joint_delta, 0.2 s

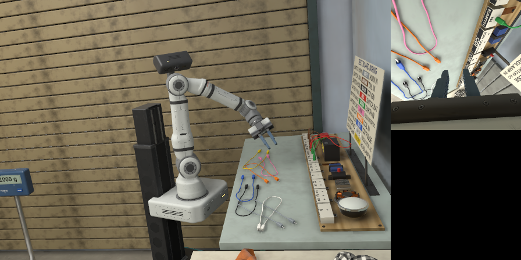R joints -42 -6 129 -57 55 -36, 447 142 954, 64 -35 -69, 75 48 46, 26. Torso joints 307. Base. Camera 1146 -1566 1534, -53 81 -25, 85 51 -12

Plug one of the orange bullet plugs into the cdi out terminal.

R541533515499511338500 B500500500
